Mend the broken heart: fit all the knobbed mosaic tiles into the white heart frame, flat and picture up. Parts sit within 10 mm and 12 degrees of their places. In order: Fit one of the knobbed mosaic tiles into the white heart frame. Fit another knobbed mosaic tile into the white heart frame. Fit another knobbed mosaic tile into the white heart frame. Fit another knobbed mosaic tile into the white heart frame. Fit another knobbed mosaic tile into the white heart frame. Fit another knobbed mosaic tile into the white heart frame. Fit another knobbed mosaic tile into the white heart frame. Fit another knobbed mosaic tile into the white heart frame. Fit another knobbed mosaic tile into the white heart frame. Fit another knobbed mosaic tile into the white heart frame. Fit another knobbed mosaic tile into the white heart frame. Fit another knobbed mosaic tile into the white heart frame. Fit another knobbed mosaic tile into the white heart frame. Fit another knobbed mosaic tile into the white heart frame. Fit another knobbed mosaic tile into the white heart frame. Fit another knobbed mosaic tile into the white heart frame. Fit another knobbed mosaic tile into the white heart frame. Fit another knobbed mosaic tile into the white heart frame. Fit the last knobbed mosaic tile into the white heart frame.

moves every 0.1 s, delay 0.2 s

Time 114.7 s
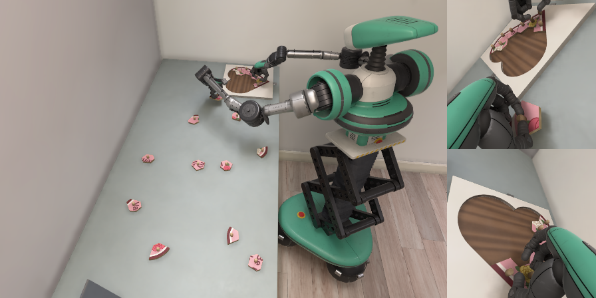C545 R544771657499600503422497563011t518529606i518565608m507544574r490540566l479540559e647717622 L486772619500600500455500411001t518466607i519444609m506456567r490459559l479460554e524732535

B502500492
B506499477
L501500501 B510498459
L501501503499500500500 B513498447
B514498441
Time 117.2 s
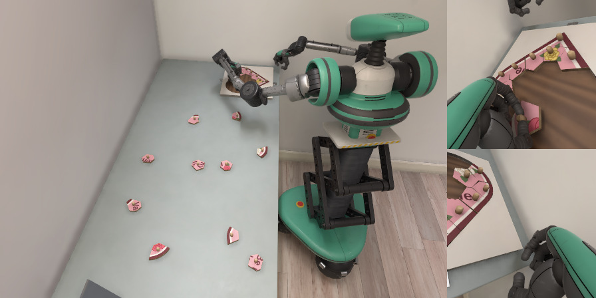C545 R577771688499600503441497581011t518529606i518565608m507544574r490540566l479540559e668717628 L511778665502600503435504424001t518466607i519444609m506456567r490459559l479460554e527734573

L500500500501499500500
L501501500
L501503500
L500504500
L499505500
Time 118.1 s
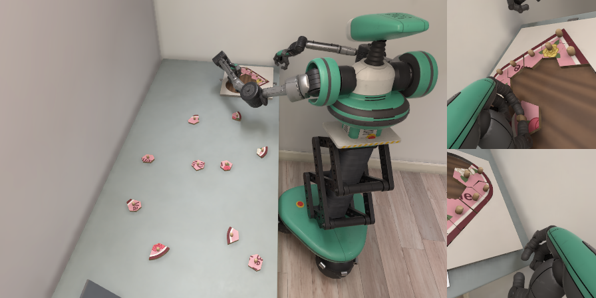C545 R577771688500600503441497581011t518529606i518565608m507544574r490540566l479540559e668717628 L511780665502600504436504423001t518466607i519444609m506456567r490459559l479460554e528735573

L500501500
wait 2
Lt500499500i500502499
L500501500500500501500t499500500i500501500
L500501500500500500500t500501500i500499500
L500500500t500502500i500498500
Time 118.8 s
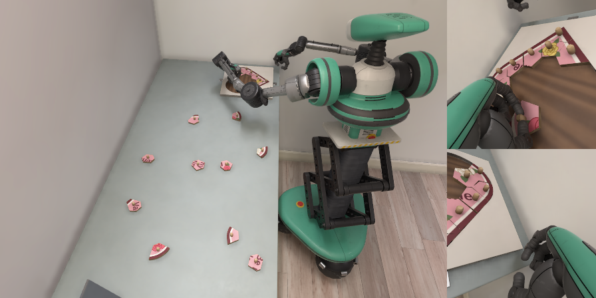C545 R577771688499600503441497581011t518529606i518565608m507544574r490540566l479540559e668717628 L511781666502600504436504423001t518466606i519444609m506456567r490459559l479460554e528735573

L500496500t500503501i500497500
L500490500t500504501i500497500
L499483497500499500500t500505501i499493500m500500503r500500502l500500502
L498479492500496500500t500502499i499494499m500500505l500500503
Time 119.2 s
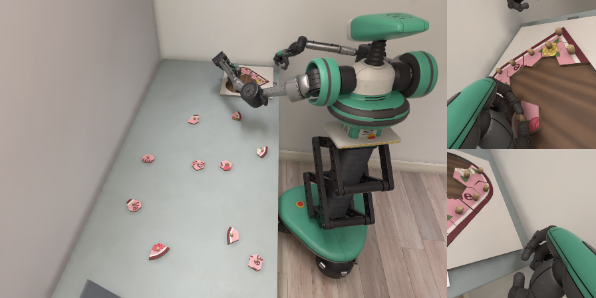C545 R577772688500600503441497581011t518529606i518565608m507544574r490540566l479540559e668717628 L511780666502600504436504423005t518469607i519441609m506456567r490459559l478460554e528735573

L494482480500488500500i499496499m500500506l500500503
L491487469500481500500r500500502
L492492465500479499500m500500503r500500502l500500502
L494496467500480499500r500500502e494493452
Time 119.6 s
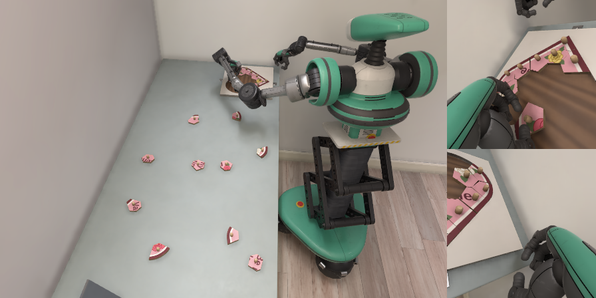C545 R577772688499600503441497581011t518529606i518565608m507544574r490540566l479540559e668717628 L509773661501600504443504418011t518472606i518435608m506456571r490459561l478460556e525733565

L494500469499481499500r500500502e503506460
L492502465499480499500r500500502e510516461
L488501455499474500500l501501501e518522455
L485501446498468500500r500501501
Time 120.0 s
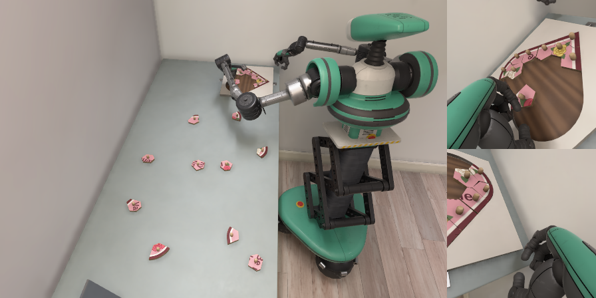C545 R577772688499600503441497581011t518529606i518565608m507544574r490540566l479540559e668717628 L506771645500600505474505404011t518472606i518434608m506457574r490459564l478460558e523733540

L483501440498465500500r500501501
L483502437499463499500
L483503437499462499500
L483503437498462499500
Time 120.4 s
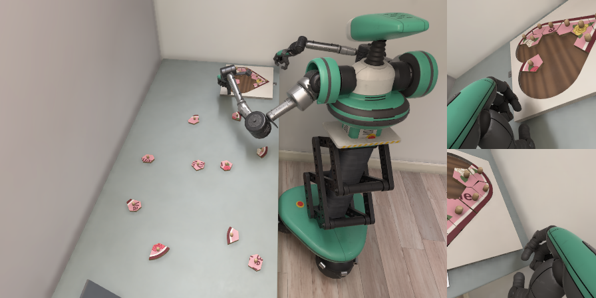C545 R577771688500600503441497581011t518529606i518565608m507544574r490540566l479540559e668717628 L499770622498600504522505402011t518472606i518434608m506457574r490460565l479461559e537744519

L484503437498462499500
L484503437498463499500
L484503437498463498500
L484503437498462498500
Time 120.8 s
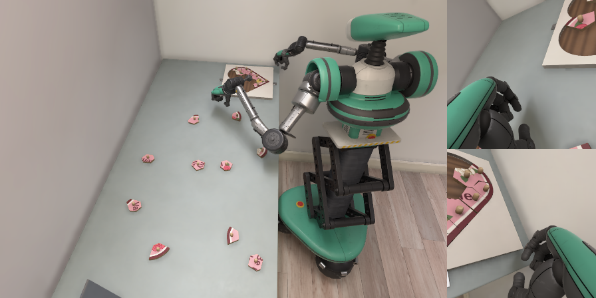C545 R577771688499600503441497581011t518529606i518565608m507544574r490540566l479540559e668717628 L492770595497600503571504430011t518472606i518434608m506457574r490460566l479461559e553750506

L484504437499462498500
L485504438499462498500e519505494
L485504438499462498500e513504496
L484503437499462498500e508504500
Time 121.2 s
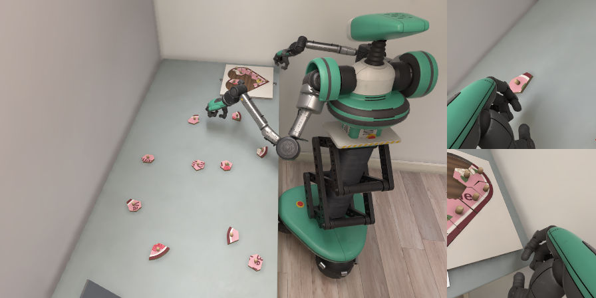C545 R577771688499600503441497581011t518529606i518565608m507544574r490540566l479540559e668717628 L484770568498600502598503479011t518472606i518434608m506457574r490460566l479461559e563753502

L484504437499462498500e503504503
L485504438499462498500e499503504
L485504438499462498500e494502505
L486504439500463498500e489500505
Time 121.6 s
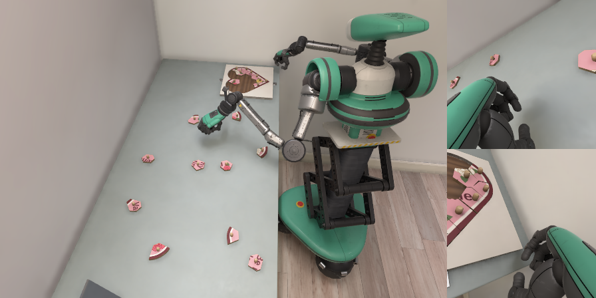C545 R577771688499600503441497581011t518529606i518565608m507544574r490540566l479540559e668717628 L478770544498600501596502528011t518472606i518434608m506457574r490460566l479461559e566754502

L487506445500467498500e487499505
L489507452500471498500e487498506
L492509464500477498500
L495511475499484498500
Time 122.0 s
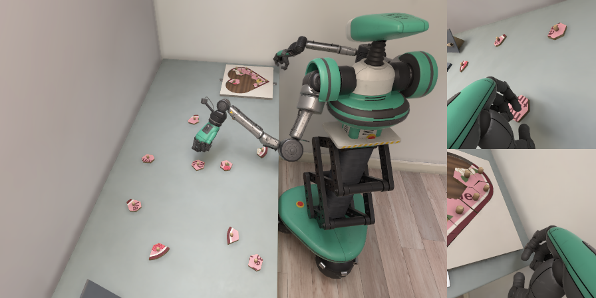C545 R577771688499600503441497581011t518529606i518565608m507544574r490540566l479540559e668717628 L470771516499600501565500576011t518472606i518434608m506457574r490460566l479461559e560754504

L498512485499491499500
L499510493500495499500
L500506497
hold
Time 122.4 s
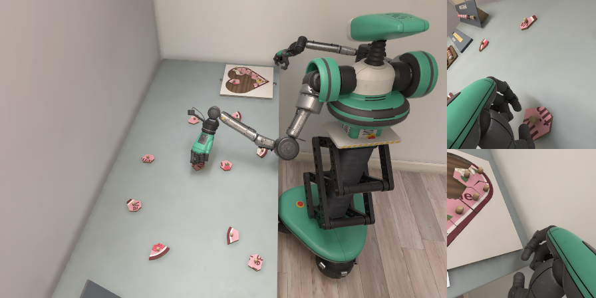C545 R577771688500600503441497581011t518529606i518565608m507544574r490540566l479540559e668717628 L468774506499600501547500588011t518472606i518434608m506457574r490460566l479461559e558754506

L501501500
hold
hold
hold
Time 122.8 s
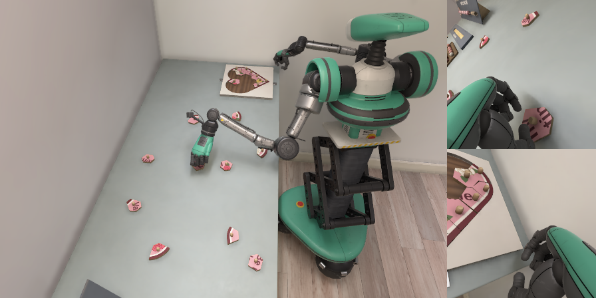C545 R577771688499600503441497581011t518529606i518565608m507544574r490540566l479540559e668717628 L468775506500600501546499589011t518472606i518434608m506457574r490460566l479461559e558754506

L497504502
L495508503
L496510502
L499511501
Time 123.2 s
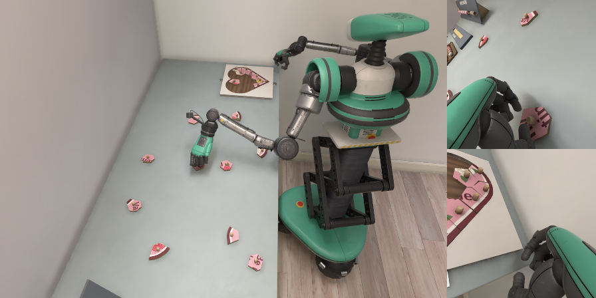C545 R577771688499600503441497581011t518529606i518565608m507544574r490540566l479540559e668717628 L467777506500600501546499589011t518472606i518434608m506457574r490460566l479461559e558754506

L500510500
L501507500
hold
L500501500
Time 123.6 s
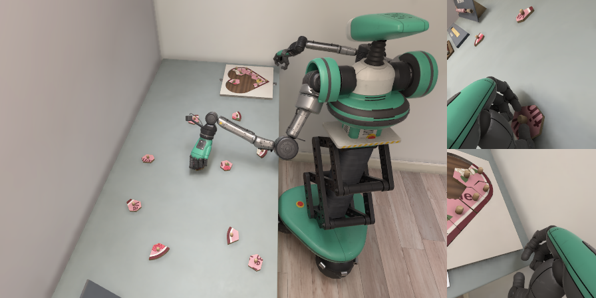C545 R577771688499600503441497581011t518529606i518565608m507544574r490540566l479540559e668717628 L467781507500600501546499589011t518472606i518434608m506457574r490460566l479461559e558755508

hold
hold
L500498500t500497500i500503500
L500498500499500500500t500495500i501505500
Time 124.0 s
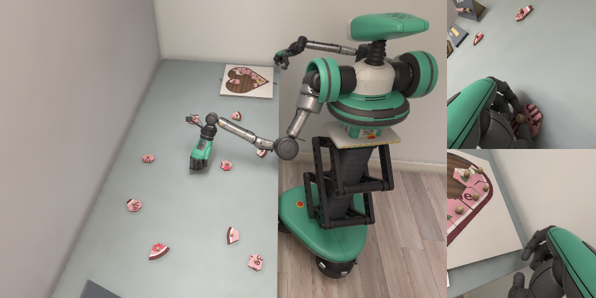C545 R577771688500600503441497581011t518529606i518565608m507544574r490540566l479540559e668717628 L467782507500600501546499589011t518472606i518434608m506457574r490460566l479461559e559755508

hold
L500499500500500500500i501505500
Li500505500
Lt500498500i500505500
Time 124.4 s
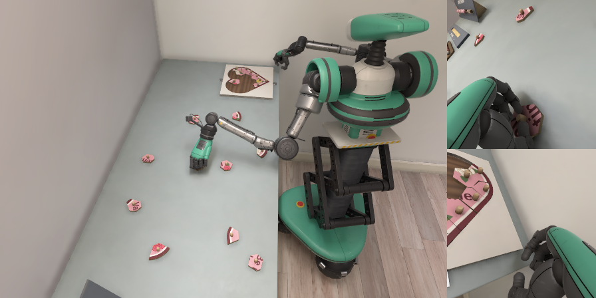C545 R577771688500600503441497581011t518529606i518565608m507544574r490540566l479540559e668717628 L467781507500600500546500589005t518467606i519439608m506457574r490460566l479461559e558755508

Lt500497500i500503500
Lt500500499i500502499m500500499
L500496500t500499498i500503498m500500497r500500497l500500498
L500490500
L501483502500501500500t500496499i500504498m500500497r500500497l501500497
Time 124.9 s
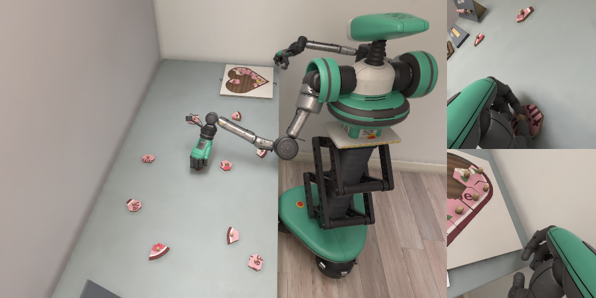C545 R577771688499600503441497581011t518529606i518565608m507544574r490540566l479540559e668717628 L467781507500600500546500589002t518467606i518443608m506457574r490460566l479461559e558755508

L503480507500503500500t500497500i501503499m500500497r500500497e498495495
L507482519500509501500m500500497l501499498
L512487532500516500500m500500497r500499498l500499498
L516492545500522500500
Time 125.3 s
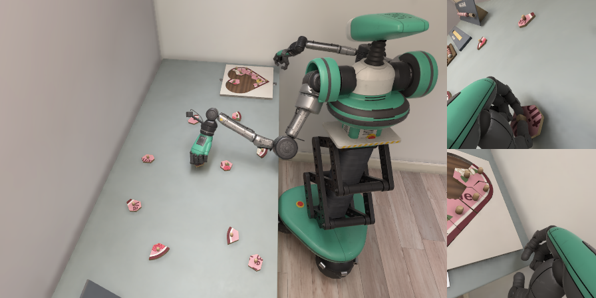C545 R577771688500600503441497581011t518529606i518565608m507544574r490540566l479540559e668717628 L467774509500600500550500587001t517466606i519443608m506456569r490460561l479461556e558754506

L519496555500527500500e512504497
L521498560501529500500m500499499r500499499l500500499e511503497
L522500561501529499500e507503499
L522500561500530499500e503502500
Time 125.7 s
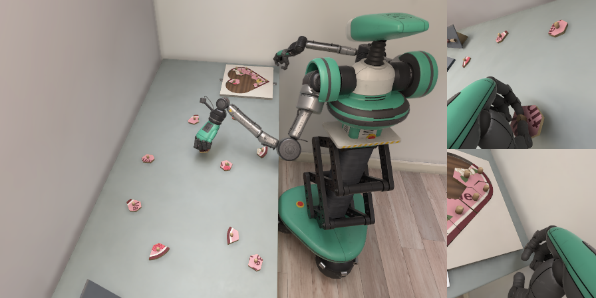C545 R577771688500600503441497581011t518529606i518565608m507544574r490540566l479540559e668717628 L475771530499600500577501564001t517466607i519443608m506456567r490459560l479460554e563755505

L521500561500530500500e499501501
L521499561501529500500e495499503
L521499561501529500500e491499504
L521499561501530500500e486498506
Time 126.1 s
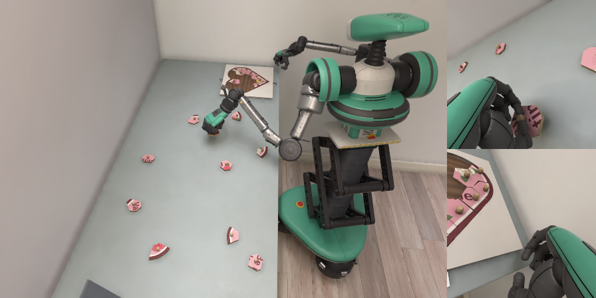C545 R577771688500600503441497581011t518529606i518565608m507544574r490540566l479540559e668717628 L484771557500600499597501525002t517466607i519443608m506455566r490458559l478460554e562756506

L522500561501530499500e483498509
L521499562501530499500e479496513
L521499562501530500500e476495516
L521500561501529500500e474494519
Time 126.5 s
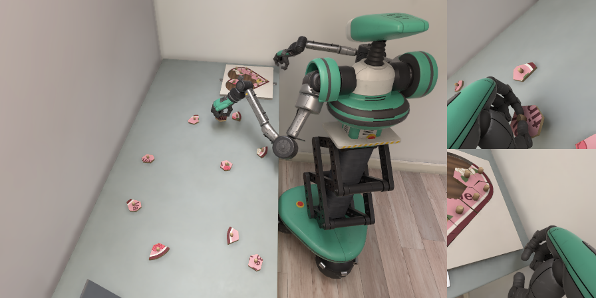C545 R577771688499600503441497581011t518529606i518565608m507544574r490540566l479540559e668717628 L494771583500600500598500481002t517466607i519443608m506455566r490458559l478460554e554754510

L521500561501529500500e472493522
L521499562501530500500e470490526
L521499562501530500500
L520498562501529500500
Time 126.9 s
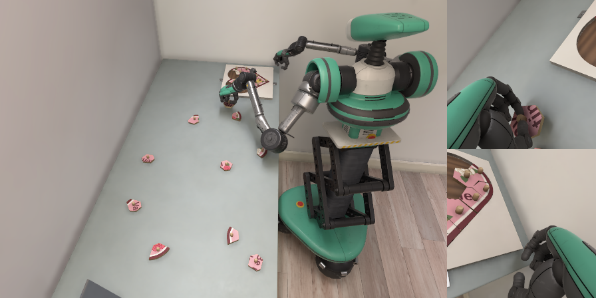C545 R577771688500600503441497581011t518529606i518565608m507544574r490540566l479540559e668717628 L504771610500600500580500441002t517466607i519443608m506455566r490458559l478460554e542751519

L521498561501529500500
L521498561501530500500
L521499561501530500500
L519499559501528500500
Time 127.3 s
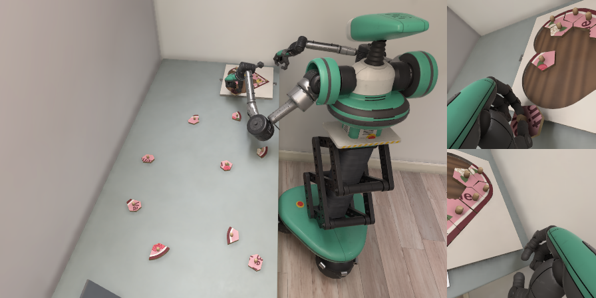C545 R577771688500600503441497581011t518529606i518565608m507544574r490540566l479540559e668717628 L513771636500600499547499412002t517466607i519443608m506455566r490458559l478460553e529743536

L517498556502526499500e494492551
L515498552502524499500e506504552
L515499548502523500500
L513500539501518500500
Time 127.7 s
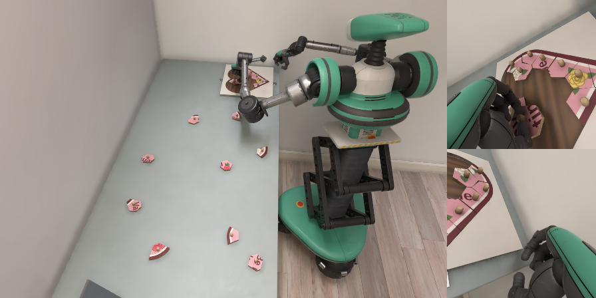C545 R577772688500600503441497581011t518529606i518565608m507544574r490540566l479540559e668717628 L522771661500600499507499400002t517466607i519443608m506455566r490458559l478460553e526739558

L510502528501513500500
L505502517501508500500
L502502509501504500500
L501501503t501497498
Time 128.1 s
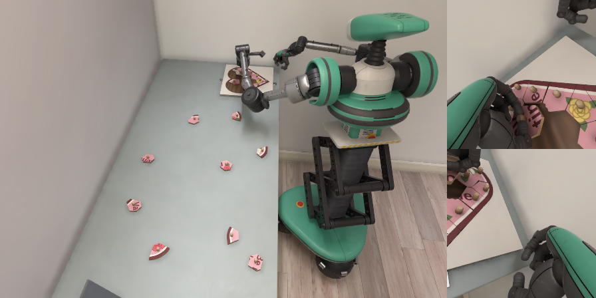C545 R577772688500600503441497581011t518529606i518565608m507544574r490540566l479540559e668717628 L527772676500600499482499402002t517466607i519443608m506455566r490458559l478460553e531740573

hold
hold
hold
hold
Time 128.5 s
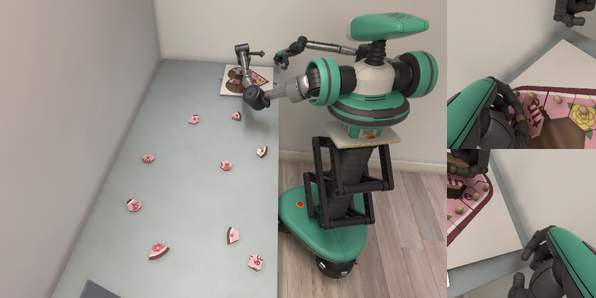C545 R577771688500600503441497581011t518529606i518565608m507544574r490540566l479540559e668717628 L528772678500600499480500402001t518466606i519443608m506455566r490458559l478460553e531740573

L499506500503499500500
L498513500506498500500
L498514499504498500500
L499510500
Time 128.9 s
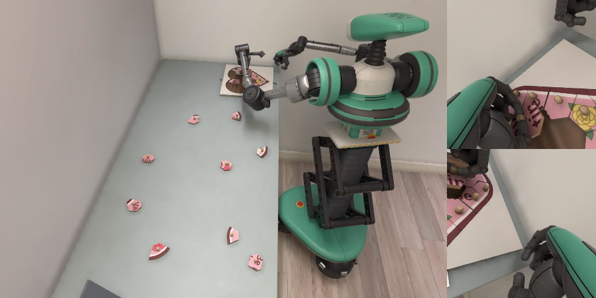C545 R577771688499600503441497581011t518529606i518565608m507544574r490540566l479540559e668717628 L527773678500600501480501402001t518466606i519443608m506455566r490458559l478460553e531740572

L500508500
L501506500
L501504501
L501504502
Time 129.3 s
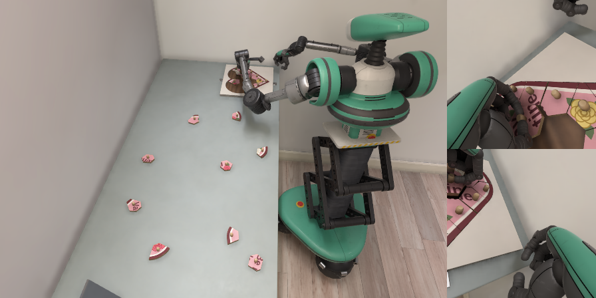C545 R577771688499600503441497581011t518529606i518565608m507544574r490540566l479540559e668717628 L527779678500600505482505402001t518466606i519443608m506455566r490458559l478460553e532743570

L500504502
L500503501
hold
L500501500
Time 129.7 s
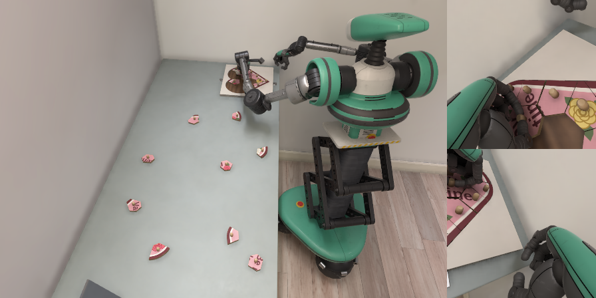C545 R577771688500600503441497581011t518529606i518565608m507544574r490540566l479540559e668717628 L527780678500600505482505402001t518466606i519443608m506455566r490458559l478460553e532743571

hold
Lt501498500i500504498
R501500500 Lt501499500i500503499
R508500497500497500500 Lt500499500i500501500
R517499493500494500500 L500501500500500501500t500501500i501499500
R530499488500491500500 Li500498500
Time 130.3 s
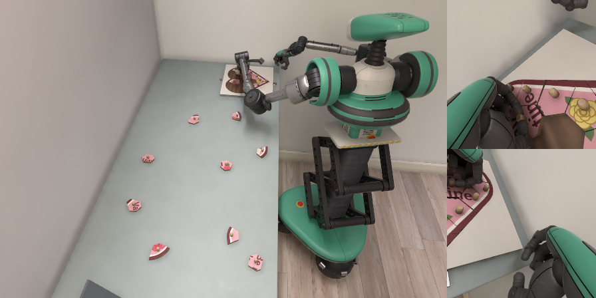C545 R578771687500600503440497580011t518529606i518565608m507544574r490540566l479540559e670717629 L527781679500600505482505402002t518466606i519443608m506455566r490458559l478460553e532743571

R541499483499487500500 L501500500500500499500t500502500i500498500
R549499480499484500500 L500495500t500503501i500497500
R553499478499483500500e566501504 L500489499t499506501i499494500m500500501r500500501l500500501
R555500476499482499500e564498498 L499483499500498500500t499504500m500501504r500502503l500501502
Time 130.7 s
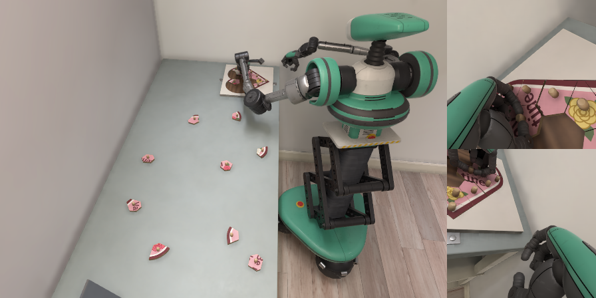C545 R595771681499600503426497567011t518529606i518565608m507544574r490540566l479540559e694720634 L527780679501600505482505402005t518468606i519441608m506455566r490458559l478460553e532743571

R555500475499481499500e561498492 L497480499500495500500t500501500m500501505r500502503l501502503
R555499476498481499500 L492481498500486500500t500499500m500501505r500502503l501502503
R555500476498482499500 L487487496499476500500m500500504r500500502
R555500476498482499500 L481493494498466500500r500500502l500500502
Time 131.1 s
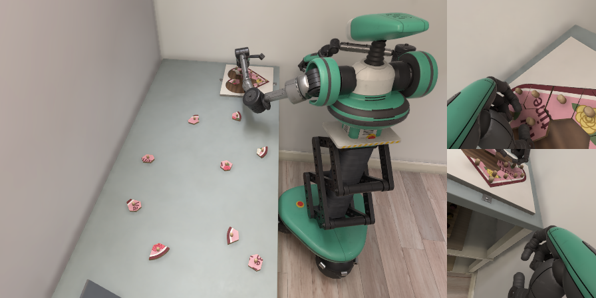C545 R615771671499600503412497548011t518529606i518565608m507544574r490540566l479540559e715719633 L526773678500600505488505401011t518472606i518435608m506457571r490460562l479461556e531742571

R555500476499482499500 L476497493498459499500r500500502
R555500477499482499500 L474498493499456499500r500500502
R554501477498482499500 L475499493499456499500l500499501
R549500480499483499500e534491472 L477500494499460499500r500499501
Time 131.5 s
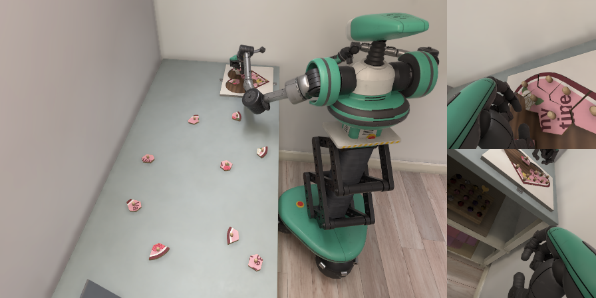C545 R642771659499600501402499520011t518529606i518565608m507544574r490540566l479540559e742718620 L515771675499600502548502412010t518471607i518435608m506456574r490460565l479462558e531742570

R543500482499485499500 L480500495498465500500
R531500487499489499500 L485500496498474500500
R520501491499493499500 L491500498499483500500
R510500496 L496501499500492500500
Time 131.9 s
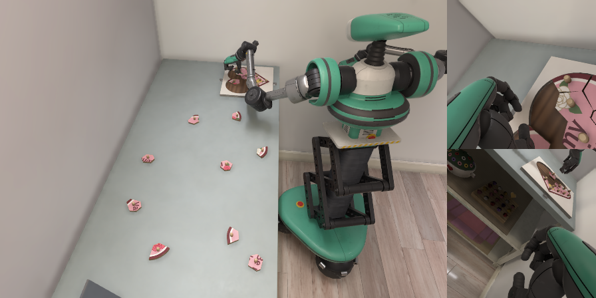C545 R659771652499600501400499500011t518529606i518565608m507544574r490540566l479540559e753715611 L507770673500600501583501445010t518471607i518435608m506456574r490460566l478461559e534743575

hold
hold
hold
B498501503
B492503513
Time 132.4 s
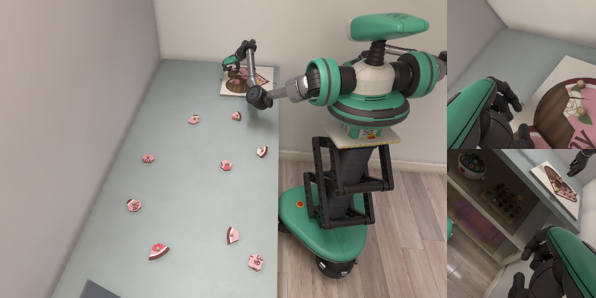C545 R663771650500600500400500496011t518529606i518565608m507544574r490540566l479540559e756715607 L506771673500600501589501454010t518471607i518435608m506456574r490460566l478461559e535743578

B483505528
R499498497 B475507543
B468509554
B462510563
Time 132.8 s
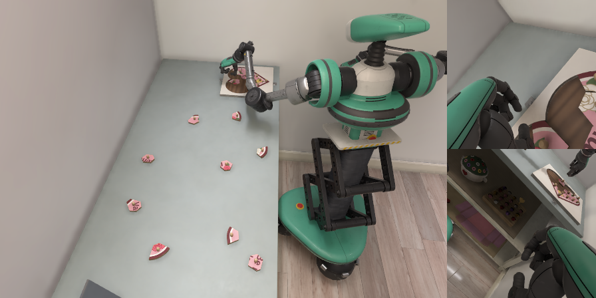C545 R658772648500600500400500492011t518529606i518565608m507544574r490540566l479540559e752715608 L500771664499600500591501458010t518471607i518435608m506456574r490460566l478461559e533743570

B459511569
B457511572
B457511571
B460511568
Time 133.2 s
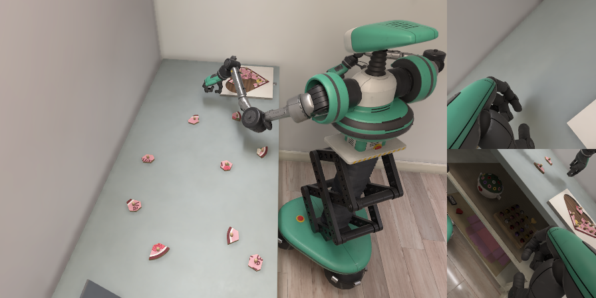C545 R634771629500600500404500471011t518529606i518565608m507544574r490540566l479540559e732715611 L476771611499600501597501478010t518471607i518435608m506456574r490460566l478461559e528743521

B464510561
B470509552
B477507540
B485504526
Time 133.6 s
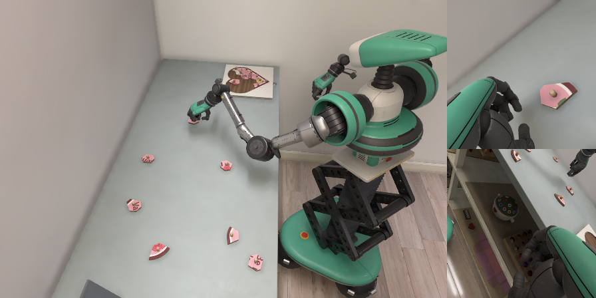C545 R617771609500600500411500454011t518529606i518565608m507544574r490540566l479540559e719715610 L465770563499600501600501495010t518471607i518435608m506456574r490460566l478461559e532743490

B493502511
B499505508
B500513518
B499522533
